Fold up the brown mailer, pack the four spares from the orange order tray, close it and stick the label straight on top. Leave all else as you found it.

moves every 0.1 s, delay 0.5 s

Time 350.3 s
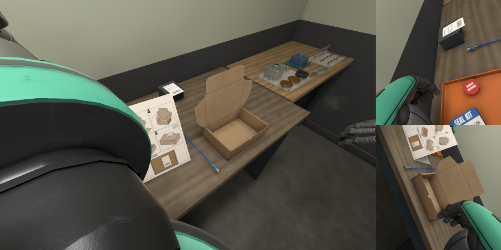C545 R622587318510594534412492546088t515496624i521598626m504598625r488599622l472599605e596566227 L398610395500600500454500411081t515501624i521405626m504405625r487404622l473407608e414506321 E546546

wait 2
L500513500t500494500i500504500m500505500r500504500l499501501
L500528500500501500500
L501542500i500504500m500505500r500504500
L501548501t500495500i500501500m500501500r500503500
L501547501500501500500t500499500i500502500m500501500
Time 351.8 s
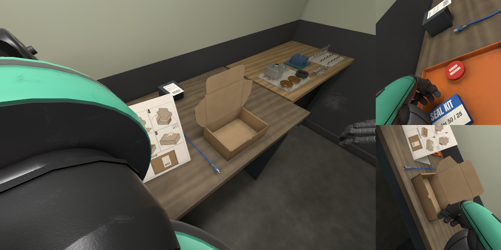C545 R622587318510594534412492546088t515496624i521598626m504598625r488599622l472599605e596566227 L398639395501600500452500412069t515495624i521411626m504410625r487410622l472408608e412530325 E546546

hold
hold
hold
L500499500
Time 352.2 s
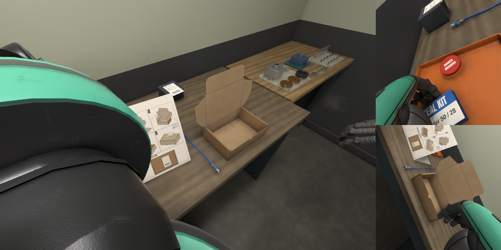C545 R622587318510594534412492546088t515496624i521598626m504598625r488599622l472599605e596566227 L398644395501600500452500412070t515495624i521411626m504410625r487410622l472408608e413536325 E546546

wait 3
Lt500494500i500504500m500505500r500504500l500507501
hold
Lt500494500i500504500m500505500r500504500l500506500
Lt500495500i500504500m500505500r500505500l500504500
Lt500496500i500504500m500505500r500505500l500505500
Lt500496500i500504500m500505500r500505500l500505500
Lt500496500i500505500m500500501r500505500l500505500
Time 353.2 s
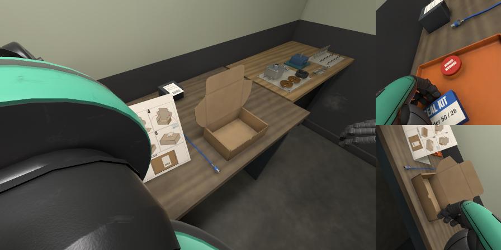C545 R622587318510594534412492546088t515496624i521598626m504598625r488599622l472599605e596566227 L398644395500600500453500412068t515495624i521411626m504411625r487411622l473410609e413536325 E546546

Lt500501500i500505500m500499500r500505500l500505500
Lt500499500i500500499m500501500r500501500l500501500
Lt500491499i500503499m500503499r500501500
Lt501482498i500506499m500505499r500502499
